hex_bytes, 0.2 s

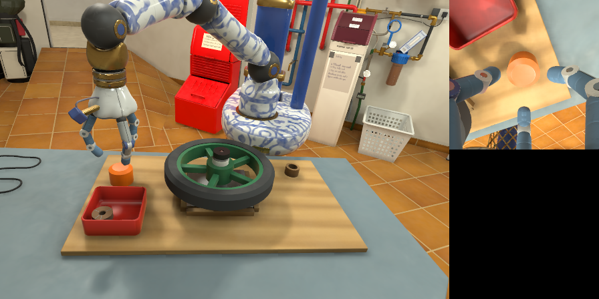R -203 333 549, 0 100 0, -63 0 78, 62, tips 0 -39 146, 34 19 146, -34 19 147. Camera 1277, 4 49 87, 100 -9 0

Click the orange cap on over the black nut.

7FD7F68B7800800800901800800800800800800800800800
